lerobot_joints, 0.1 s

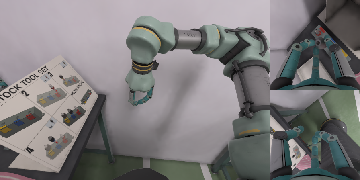R joints 114 43 -89 123 -114 115 42, 418 -177 180, 17 -1 -99, -99 0 -17, 24, tips 0 -43 146, 7 4 147, -8 4 147. L joints 113 52 -107 77 -82 63 -132, 669 303 206, 53 -42 -74, -68 -73 -8, 28, tips 0 39 157, 12 -1 147, -14 -4 147. Torso joints 299. Base. Camera 107 -33 488, 74 -31 -60, -39 -92 0
{"right_j1.pos": 113.7, "right_j2.pos": 43.2, "right_j3.pos": -88.8, "right_j4.pos": 123.1, "right_j5.pos": -113.8, "right_j6.pos": 114.7, "right_j7.pos": 42.2, "right_grip.pos": 17, "right_thumb_x.pos": 0.0, "right_thumb_y.pos": -43.1, "right_thumb_z.pos": 146.4, "right_index_x.pos": 7.3, "right_index_y.pos": 4.1, "right_index_z.pos": 146.7, "right_middle_x.pos": -7.6, "right_middle_y.pos": 3.9, "right_middle_z.pos": 147.0, "left_j1.pos": 113.1, "left_j2.pos": 51.7, "left_j3.pos": -106.6, "left_j4.pos": 76.9, "left_j5.pos": -81.9, "left_j6.pos": 63.0, "left_j7.pos": -131.6, "left_grip.pos": 19, "left_thumb_x.pos": 0.0, "left_thumb_y.pos": 39.0, "left_thumb_z.pos": 157.4, "left_index_x.pos": 11.6, "left_index_y.pos": -1.4, "left_index_z.pos": 147.3, "left_middle_x.pos": -14.0, "left_middle_y.pos": -4.4, "left_middle_z.pos": 147.4, "t1.pos": 298.6, "forward.pos": 0.0, "left.pos": 0.0, "turn_left.pos": 0.0}

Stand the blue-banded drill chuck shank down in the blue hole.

{"right_j1.pos": 113.7, "right_j2.pos": 43.3, "right_j3.pos": -88.8, "right_j4.pos": 123.2, "right_j5.pos": -113.8, "right_j6.pos": 114.7, "right_j7.pos": 42.2, "right_grip.pos": 16, "right_thumb_x.pos": 0.0, "right_thumb_y.pos": -43.0, "right_thumb_z.pos": 147.2, "right_index_x.pos": 6.6, "right_index_y.pos": 4.5, "right_index_z.pos": 146.2, "right_middle_x.pos": -6.7, "right_middle_y.pos": 4.5, "right_middle_z.pos": 146.8, "left_j1.pos": 112.5, "left_j2.pos": 52.1, "left_j3.pos": -106.6, "left_j4.pos": 78.9, "left_j5.pos": -82.4, "left_j6.pos": 61.7, "left_j7.pos": -130.2, "left_grip.pos": 9, "left_thumb_x.pos": 0.0, "left_thumb_y.pos": 23.6, "left_thumb_z.pos": 155.7, "left_index_x.pos": 9.1, "left_index_y.pos": 2.2, "left_index_z.pos": 145.5, "left_middle_x.pos": -3.9, "left_middle_y.pos": 8.1, "left_middle_z.pos": 139.5, "t1.pos": 298.7, "forward.pos": -0.2, "left.pos": -0.1, "turn_left.pos": 0.0}
